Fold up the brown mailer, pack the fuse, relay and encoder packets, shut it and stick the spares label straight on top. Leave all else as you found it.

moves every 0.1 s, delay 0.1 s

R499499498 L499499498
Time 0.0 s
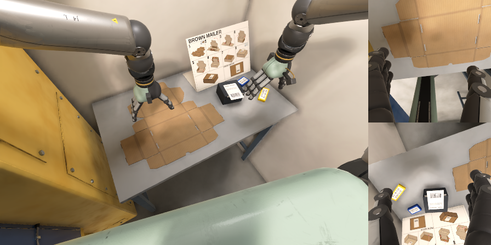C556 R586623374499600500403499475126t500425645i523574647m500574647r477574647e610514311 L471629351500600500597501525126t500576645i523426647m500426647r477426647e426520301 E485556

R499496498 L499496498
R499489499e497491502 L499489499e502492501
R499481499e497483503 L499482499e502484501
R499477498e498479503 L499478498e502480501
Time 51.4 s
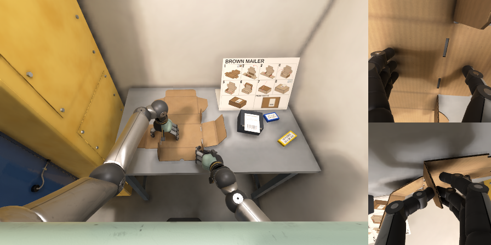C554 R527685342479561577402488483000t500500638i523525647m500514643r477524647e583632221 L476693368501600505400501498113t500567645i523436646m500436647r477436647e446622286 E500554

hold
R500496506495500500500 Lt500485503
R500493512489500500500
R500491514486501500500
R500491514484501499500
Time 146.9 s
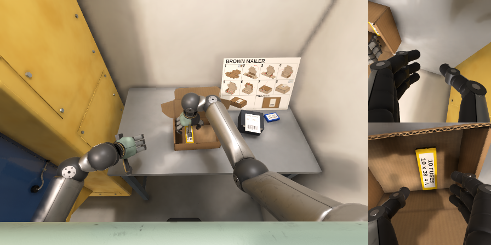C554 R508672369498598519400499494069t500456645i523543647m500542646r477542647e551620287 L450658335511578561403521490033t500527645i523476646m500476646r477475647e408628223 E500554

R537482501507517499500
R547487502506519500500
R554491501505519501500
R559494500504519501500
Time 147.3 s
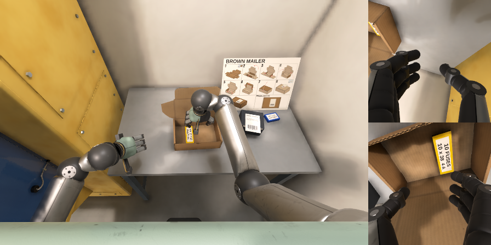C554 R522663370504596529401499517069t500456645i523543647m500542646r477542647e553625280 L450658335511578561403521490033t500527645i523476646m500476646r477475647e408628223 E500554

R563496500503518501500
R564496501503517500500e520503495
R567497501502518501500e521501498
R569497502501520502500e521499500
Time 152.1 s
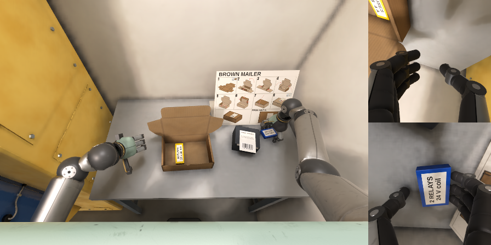C554 R619692372505600506475495597069t500456645i523543647m500542646r477542647e594614286 L450657335511578561403521490033t500527645i523476646m500476646r477475647e408628223 E500554

hold
hold
R500503498t500503500i500498500m500498500r500498500
R500502498t500505500i500495500m500495500r500495500
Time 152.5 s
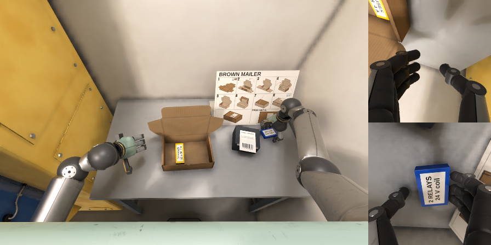C554 R619692373505600506475496597070t500455645i523542647m500542646r477542647e594613287 L450658336511578561403521490033t500527645i523476646m500476646r477475647e408628224 E500554

hold
Rt500505500m500495500r500495500
Rt500505500i500495500m500495500r500495500
Rt500505500i500495500m500495500r500495500
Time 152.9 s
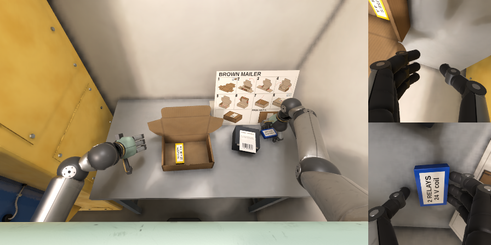C554 R619692373505600506475496597063t500457645i523540647m500538646r477537647e594613287 L450658336511578561403521490033t500527645i523476646m500476646r477475647e408628224 E500554

Rt500505500i500495500m500495500r500495500
Rt500505500i500495500m500495500r500495500
Rt500505500i500495500m500495500r500495500
Rt500505500i500495500m500495500r500495500
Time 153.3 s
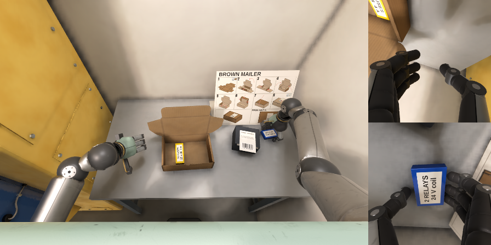C554 R619692373505600506475495597056t500459645i523537647m500532647r477532647e594613287 L450658336511578561403521490033t500527645i523476646m500476646r477475647e408628224 E500554

Rt500505500i500495500m500495500r500495500
Rt500505500i500495500m500495500r500495500
Ri500495500m500495500r500495500
Rt500505500i500495500m500495500r500495500
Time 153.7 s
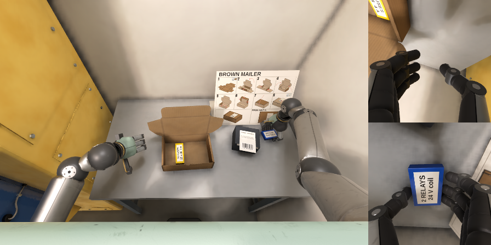C554 R619692373505600506475495597049t500461645i523534647m500528647r477526647e594613287 L450658336511578561403521490033t500527645i523476646m500476646r477475647e408628224 E500554

Rt500500501i500495500m500501500r500495500
Ri500495500m500501500r500500499
Ri500495500r500501500
Ri500495500
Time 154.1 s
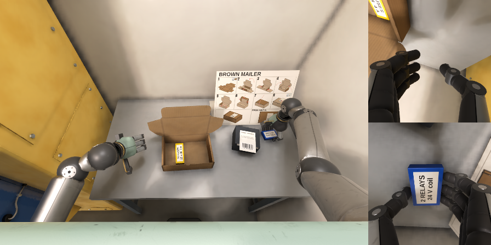C554 R619692373505600506475495597049t500461645i523530647m500527647r477525647e594613287 L450658335511578561403521490033t500527645i523476646m500476646r477475647e408628224 E500554

Ri500495500
Ri500499500
Rt500506499i500498499m500497499r500497499
Rt500511498i500496499m500494498r500494498
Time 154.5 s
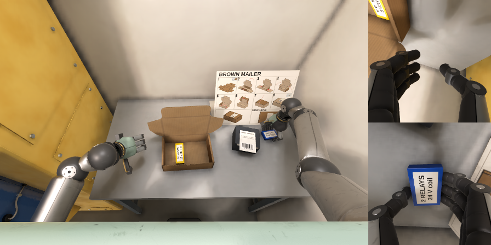C554 R619692373505600506475496597049t500461645i523528647m500527647r477526647e594613287 L450658335511578561403521490033t500527645i523476646m500476646r477475647e408628224 E500554

R499501497t500515497i500493498m500492498r500492498
R499498498
Ri500493499
Ri500493499m500493499
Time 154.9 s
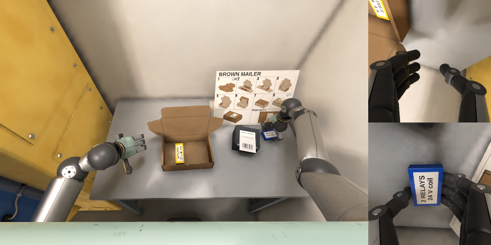C554 R619692372505600506475496597045t500463644i523527646m500526646r477524646e594614286 L450658335511578561403521490033t500527645i523476646m500476646r477475647e408628223 E500554

hold
hold
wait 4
R500498499
hold
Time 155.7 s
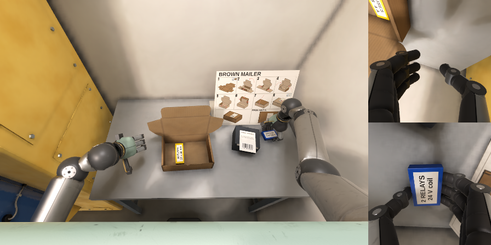C554 R619692372505600506475495597045t500463644i523527646m500526646r477524646e594614286 L450657335511578561403521490033t500527645i523476646m500476646r477475647e408628223 E500554

hold
hold
R500492500
R499484500
R498474499
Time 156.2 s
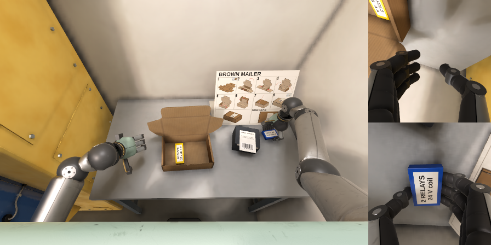C554 R619690372505600506475495597045t500463644i523527646m500526646r477524646e594614286 L450657335511578561403521490033t500527645i523476646m500476646r477475647e407628223 E500554

R499468499501500499500
R502467503502496491500
R504471507503492482500
R501473508505491478500
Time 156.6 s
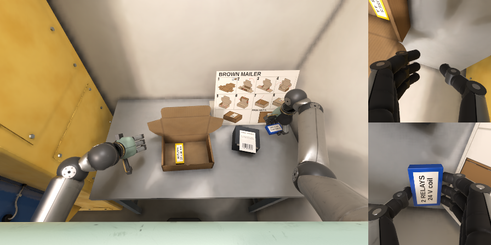C554 R620677373515598509471496596045t500463644i523527646m500526646r477524646e592616284 L450657335511578561403521490033t500527645i523476646m500476646r477475647e408628223 E500554

R495474506507491478500
R487474502506491479500
R481472497506492480500
R475472490505490481500
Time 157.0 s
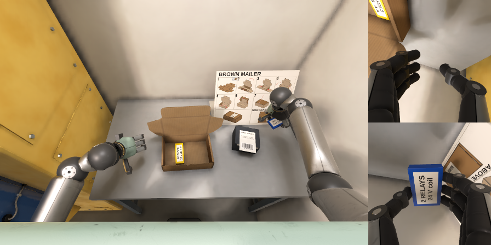C554 R618665376544587522458499591045t500463644i523527646m500526646r477524646e600617276 L450657335511578561403521490033t500527645i523476646m500476646r477475647e407628223 E500554

R469472485503488481500
R463473480502484482500
R459475477502480483500
R456479474500477486500
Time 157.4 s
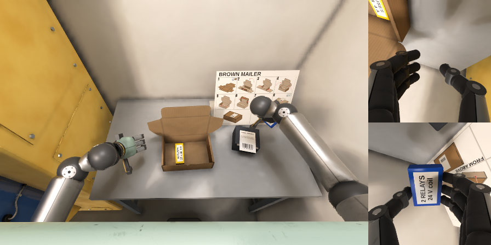C554 R603653369560570538440508580045t500463644i523527646m500526646r477524646e610614270 L450658335511578561403521490033t500527645i523476646m500476646r477475647e408628223 E500554

R453482472498475490500
R450485472496475493500
R448487473494476495500
R445491474493477498500e484519487
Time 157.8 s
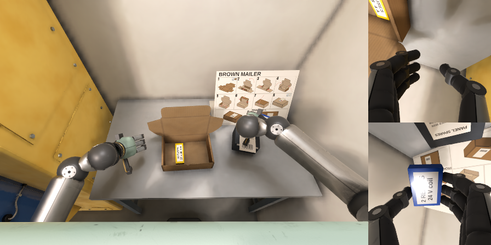C554 R582645357552563558417521552045t500463644i523527646m500526646r477524646e617610266 L450657335511578561403521490033t500527645i523476646m500476646r477475647e408628224 E500554

R444495475492478500500
R445499478491481502500
R445502481491484504500
R445506484490487507500
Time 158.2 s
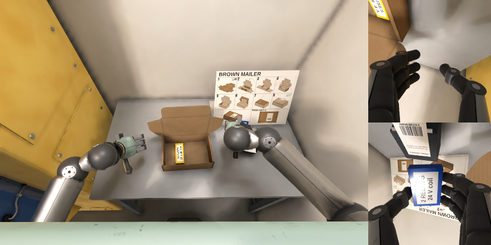C554 R557644347532571563405524521045t500463644i523527646m500526646r477524646e608620259 L450658336511578561403521490033t500527645i523476646m500476646r477475647e408628224 E500554

R446510487489490509500
R448514489487491510500
R451516492487492510500
R452521496486494510500
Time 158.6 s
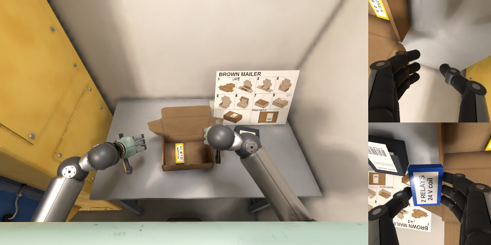C554 R534650342512585552401513502045t500463644i523527646m500526646r477524646e584633252 L450658336511578561403521490033t500527645i523476646m500476646r477475647e408628224 E500554

R457525500485495510500
R462530503483496509500
R469533504483497508500
R482535503486499505500
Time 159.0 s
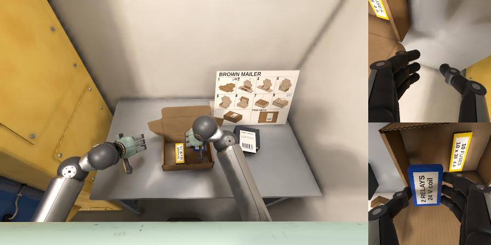C554 R515662342497595530400498494045t500463644i523527646m500525646r477524646e557636250 L450658336511578561403521490033t500527645i523476646m500476646r477475647e408628224 E500554

R495536501489500501500
R503539501490500499500
R504540501490500500500
R502533502493501500500
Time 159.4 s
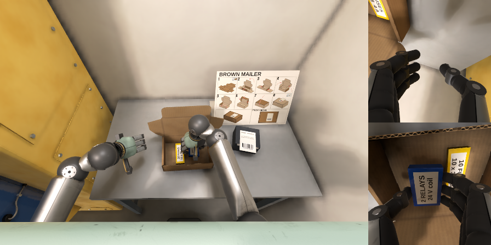C554 R512680343494599512400495493045t500463644i523527646m500525646r477524646e549634255 L450658336511578561403521490033t500527645i523476646m500476646r477475647e408628224 E500554

R500525501496500500500
R501517500
R502512498500500500500
R502506499
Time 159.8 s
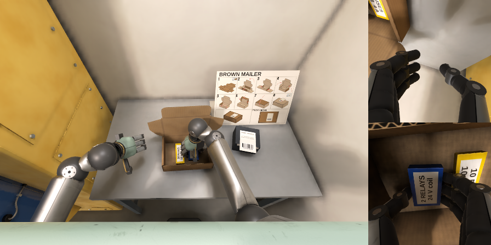C554 R512690343495600506400495494045t500463644i523527646m500525646r477524646e551633259 L450658335511578561403521490033t500527645i523476646m500476646r477475647e408628223 E500554

hold
R501501499
hold
R501500500
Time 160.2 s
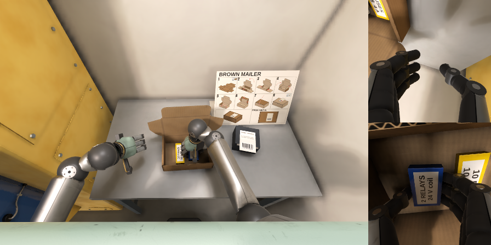C554 R512691344495600506400495494045t500463644i523527646m500526647r477524646e552633260 L450658336511578561403521490033t500527645i523476646m500476646r477475647e408628224 E500554

hold
hold
hold
R501499499
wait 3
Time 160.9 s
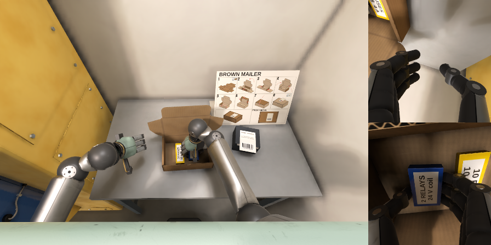C554 R512691344495600506400495494045t500463644i523527646m500526647r477524646e552633260 L450658335511578561403521490033t500527645i523476646m500476646r477475647e408628224 E500554

Rt500512498m500493498
Rt500506499i500497499m500497499r500497499
Rt500499500i500501500m500500501r500501500
Rm500501500
Rt500499500i500501500m500501500r500501500
Ri500501500r500501500
Rt500499500i500502500m500502500r500502500
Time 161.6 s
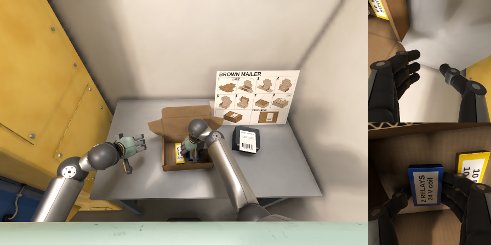C554 R512691344495600506400495494049t500461644i523529647m500527647r477526647e552633259 L450658335511578561403521490033t500527645i523476646m500476646r477475647e408628223 E500554

Rt500495500i500506500m500506500r500506500
Rt500490500i500511500m500512500r500512500
Rt500485500i500514500m500515500r500517500
Ri500515500m500514500r500515500
Rt500493500i500513500
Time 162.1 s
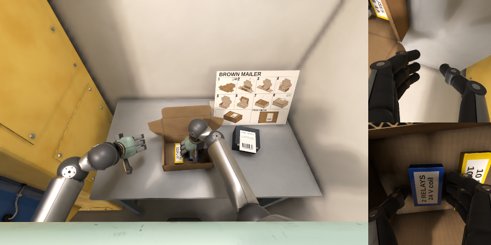C554 R512691344495600506400495494070t500452645i523540647m500539647r477539647e552633259 L450658335511578561403521490033t500527645i523476646m500476646r477475647e408628223 E500554

Ri500506500
Rt500501501i500501500r500503500
Rt500502500
Rt500503500
Rt500503500
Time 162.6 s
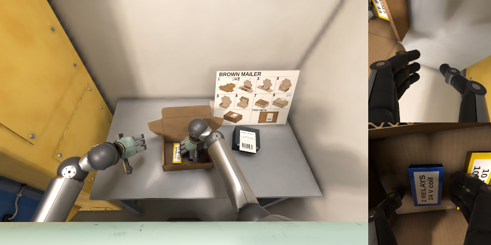C554 R512691344495600506400495494080t500448645i523547647m500546647r477545647e552633259 L450658335511578561403521490033t500527645i523476646m500476646r477475647e408628223 E500554

R500494498501500500500
R500485497503500500500
R500474497505500501500
R501465497507500501500t500502500
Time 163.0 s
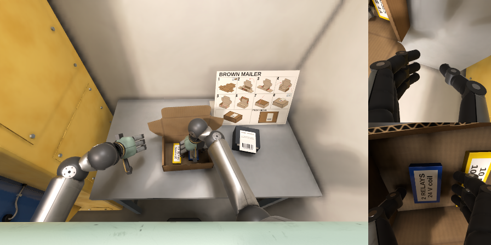C554 R512688343495600508400495494078t500450645i523547647m500546647r477546647e552634258 L450658335511578561403521490033t500527645i523476646m500476646r477475647e408628223 E500554

R501459497508500500500
R500458496508500500500
R507464498510501500500
R519472498513503500500
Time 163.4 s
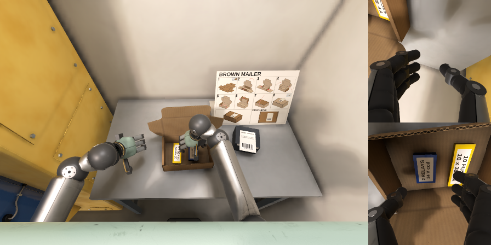C554 R512671343494598520400495493077t500451645i523547647m500546647r477546647e550635252 L450658336511578561403521490033t500527645i523476646m500476646r477475647e408628224 E500554

R530480498516504501500
R537486498517504504500
R542489497517504505500
R543492497515503506500
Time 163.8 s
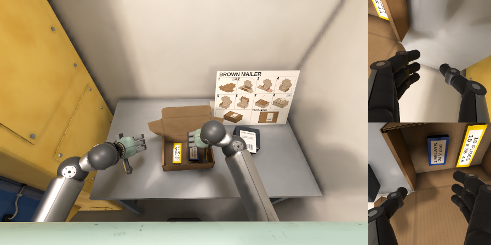C554 R524661343493591542400494498077t500452645i523547647m500546647r477546647e566637244 L450658336511578561403521490033t500527645i523476646m500476646r477475647e408628224 E500554

R544494496511503506500
R543494495508504506500
R540493494506506506500
R536492492504508506500e486500477
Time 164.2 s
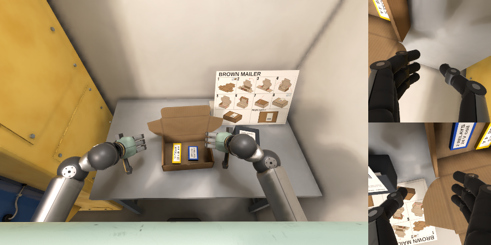C554 R543658342489581558401485502077t500452645i523547647m500546647r477546647e581634230 L450658336511578561403521490033t500527645i523476646m500476646r477475647e407628224 E500554

R525495493502507504500
R512498496
hold
hold
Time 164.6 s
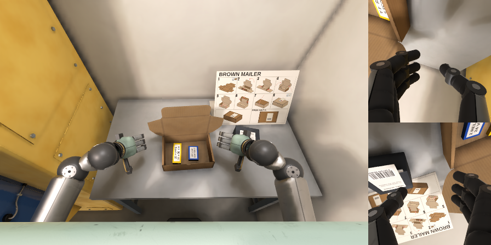C554 R554656339489578562403479509077t500452645i523547647m500546647r477546647e578634223 L450658336511578561403521490033t500527645i523476646m500476646r477475647e408628224 E500554

hold
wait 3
R501500499
hold
hold
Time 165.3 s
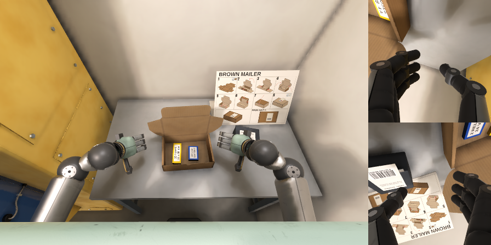C554 R554656339489578562403479509077t500452645i523547647m500546647r477546647e578634223 L450658336511578561403521490033t500527645i523476646m500476646r477475647e408628224 E500554

hold
B499501497
B495503489
B489507477
B484510466
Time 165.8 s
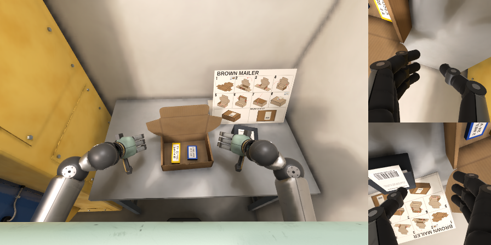C554 R554657339489578561403479510077t500452645i523547647m500546647r477546647e578634223 L450658335511579561403521490033t500527645i523476646m500476646r477475647e408628223 E500554

B480513456
B476516447
B473519439
B470521432
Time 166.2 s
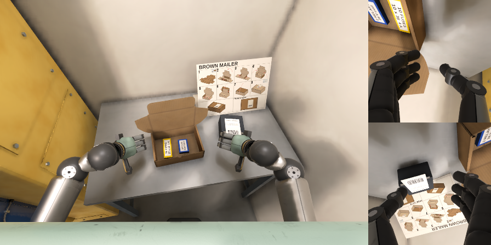C554 R554656339489578562403479509077t500452645i523547647m500546647r477546647e579634226 L450657335511578561403521490033t500527645i523476646m500476646r477475647e408628223 E500554

B468522428
B467523426
R499499498 B466524424
B466524422
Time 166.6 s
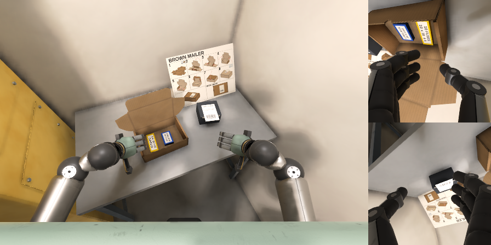C554 R554656339489578562403479509077t500452645i523547647m500546647r477546647e579634227 L450657336511578561403521490033t500527645i523476646m500476646r477475647e409628223 E500554

B467523424
B469521430
B471520434
B474518441
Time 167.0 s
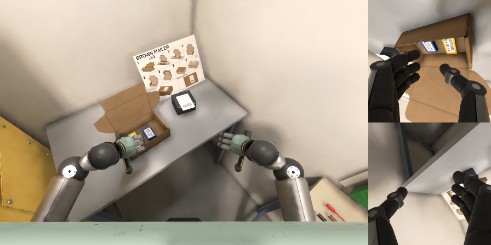C554 R554656339489578562403479509077t500452645i523547647m500546647r477546647e579634227 L450658336511578561403521490033t500527645i523476646m500476646r477475647e409628224 E500554

B477515449
B481512459
B486509469
B491506480
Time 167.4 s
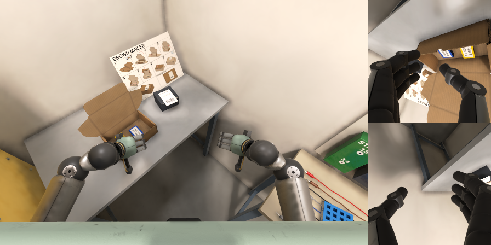C554 R554656340489578562403479509077t500452645i523547647m500546647r477546647e579634225 L450657336511578561403521490033t500527645i523476646m500476646r477475647e409628225 E500554

B496503490
B499499493
B498494487
B496490475
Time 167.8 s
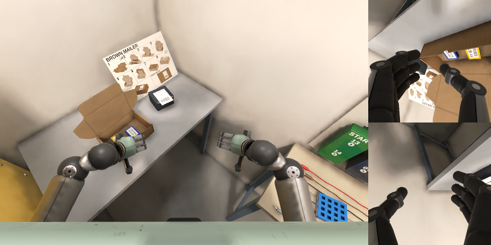C554 R554656339489578562403479509077t500452645i523547647m500546647r477546647e579634223 L450658336511578561403521490033t500527645i523476646m500476646r477475647e408628224 E500554

R503499498500500501500 B494486464
B492483454
B490479445
B489476438
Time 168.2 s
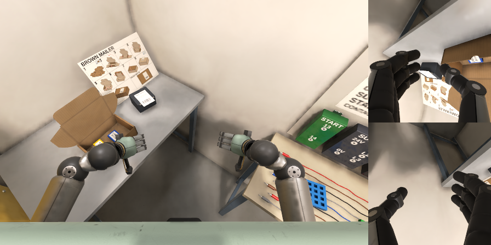C554 R554656339489578561403478510077t500452645i523547647m500546647r477546647e576634225 L450658335511578561403521490033t500527645i523476646m500476646r477475647e407628222 E500554

B488474431
B487473427
B486472424
B486471424
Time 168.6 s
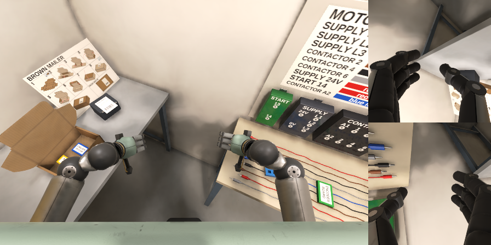C554 R554656339489578561403478510077t500452645i523547647m500546647r477546647e576634225 L450658335511579561403521490033t500527645i523476646m500476646r477475647e406628221 E500554

B486471423
B486473426
B487475431
B489476437
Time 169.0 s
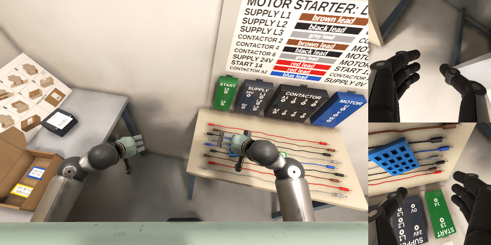C554 R554656339488578561403478510077t500452645i523547647m500546647r477546647e575634225 L450657335510578561403521490033t500527645i523476646m500476646r477475647e406628222 E500554

B491479444
B492483453
B493486462
B495489472
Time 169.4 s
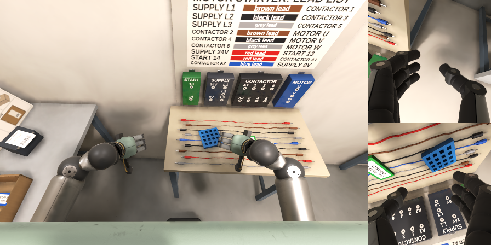C554 R554656339488578561403478509077t500452645i523547647m500546647r477546647e575634224 L449657336510579561403521490033t500527645i523476646m500476646r477475647e406628223 E500554

B498494484
hold
hold
hold
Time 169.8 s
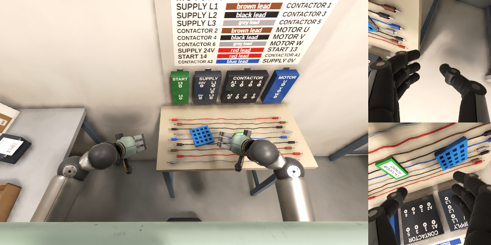C554 R554656340488578561403478509077t500452645i523547647m500546647r477546647e576634223 L450657336510578561403521490033t500527645i523476646m500476646r477475647e407628224 E500554

hold
hold
hold
hold
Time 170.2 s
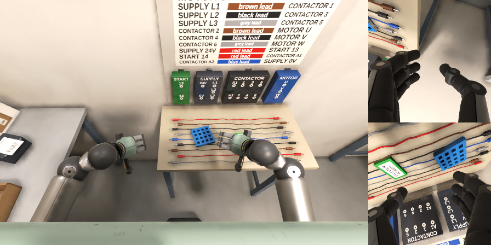C554 R554656339489578561403478510077t500452645i523547647m500546647r477546647e577634223 L450658336511578561403521490033t500527645i523476646m500476646r477475647e408628224 E500554

hold
hold
R501503503501498499500
R504507507502496498500
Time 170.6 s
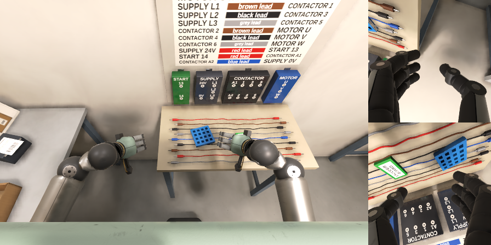C554 R554656340488578561403478509077t500452645i523547647m500546647r477546647e577634223 L450658336511578561403521490033t500527645i523476646m500476646r477475647e408628224 E500554

R508509508503496496500
R509509509502496494500
R510509509501496492500
R511508509500497491500
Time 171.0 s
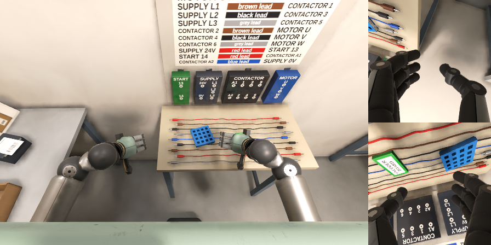C554 R557661344490577563401486502077t500452645i523547647m500546647r477546647e586632224 L450657336511578561403521490033t500527645i523476646m500476646r477475647e408628224 E500554

R513509508497498490500
R514509509495500488500
R515509509492502488500
R516509508490503488500
